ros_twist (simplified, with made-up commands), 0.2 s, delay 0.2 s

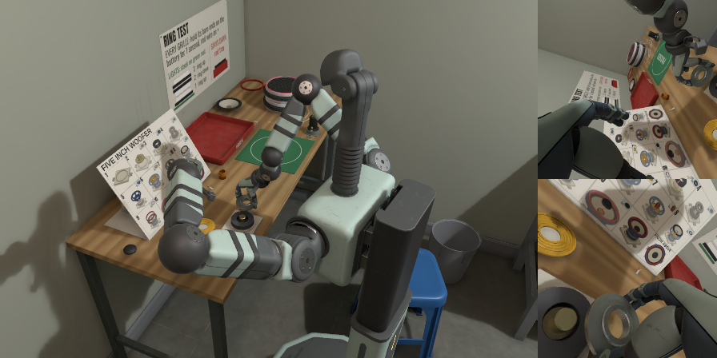R 458 -116 75, 0 0 -100, 99 -14 0, 67, tips 14 0 105, 20 80 106, 5 79 105, -9 37 46. L 461 132 308, 40 -9 -91, -35 91 -24, 81, tips 13 11 103, 20 -88 104, 6 -90 105, -8 -34 55. Base. Camera -292 818 1089, 46 -65 -61, -81 -58 1

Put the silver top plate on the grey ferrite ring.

right_twist: {linear: {x: -0.012, y: 0.041, z: -0.008}, angular: {x: -0.03, y: 0.00, z: 0.08}}
right_gripper: {position: 0.052}
right_thumb: {thumb_x: -0.010, thumb_y: -0.001, thumb_z: 0.000}
right_index: {index_x: 0.000, index_y: 0.000, index_z: 0.000}
right_middle: {middle_x: 0.000, middle_y: 0.000, middle_z: 0.000}
right_ring: {ring_x: 0.000, ring_y: 0.000, ring_z: 0.000}
left_twist: {linear: {x: 0.000, y: 0.000, z: 0.000}, angular: {x: 0.00, y: 0.00, z: 0.00}}
left_gripper: {position: 0.081}
left_thumb: {thumb_x: 0.000, thumb_y: 0.000, thumb_z: 0.000}
left_index: {index_x: 0.000, index_y: 0.000, index_z: 0.000}
left_middle: {middle_x: 0.000, middle_y: 0.000, middle_z: 0.000}
left_ring: {ring_x: 0.000, ring_y: 0.000, ring_z: 0.000}
cmd_vel: {linear: {x: 0.000, y: 0.000}, angular: {z: 0.00}}
